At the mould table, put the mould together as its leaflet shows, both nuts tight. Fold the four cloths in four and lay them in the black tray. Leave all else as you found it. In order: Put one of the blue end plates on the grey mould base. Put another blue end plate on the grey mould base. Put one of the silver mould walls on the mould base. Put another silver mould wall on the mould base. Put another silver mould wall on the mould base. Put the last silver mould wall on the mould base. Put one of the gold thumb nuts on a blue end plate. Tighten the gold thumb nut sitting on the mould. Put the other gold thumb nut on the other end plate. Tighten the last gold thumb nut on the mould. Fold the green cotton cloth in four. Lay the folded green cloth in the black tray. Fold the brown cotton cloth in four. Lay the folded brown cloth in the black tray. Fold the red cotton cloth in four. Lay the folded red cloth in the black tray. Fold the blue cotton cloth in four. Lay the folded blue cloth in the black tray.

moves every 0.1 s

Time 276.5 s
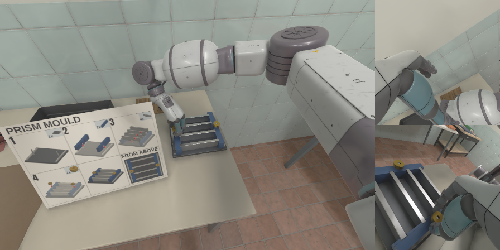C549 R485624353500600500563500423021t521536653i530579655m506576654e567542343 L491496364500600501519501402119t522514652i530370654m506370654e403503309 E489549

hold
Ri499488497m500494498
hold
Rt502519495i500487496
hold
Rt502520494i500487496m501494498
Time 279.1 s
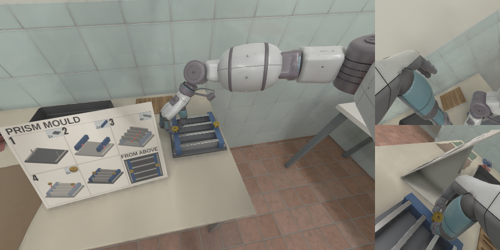C549 R485624353501600500409501459018t519537653i531576654m506574654e610541330 L491496364500600501519501402119t522514652i530370654m506370654e403503308 E489549

R498499498501532501500t507527491i499485495m500494498
R498499498501531501500
R498499497500530501500
R498500497500528501500
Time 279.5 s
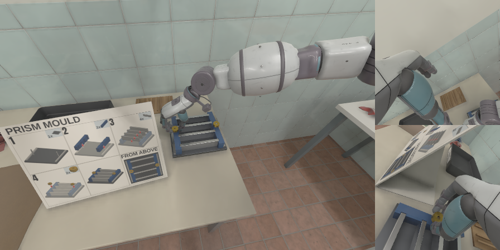C549 R485624353500600500400500502018t520537653i531576654m505574654e615533327 L491496364500600501519501402119t522514652i530370654m506370654e403503309 E489549

R498500497500528500500e508505495
R498500497501529499500e512525494
R498500498501531500500
R498500498501532500500
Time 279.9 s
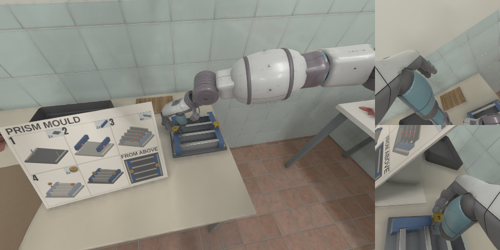C549 R485624353500600499409501541018t519537653i531576654m505574654e618538325 L491496364500600501519501402119t522514652i530370654m506370654e403503308 E489549

R498500498501532500500
R497500498501532500500
R497500498501531500500
R498500499501528499500e483511509
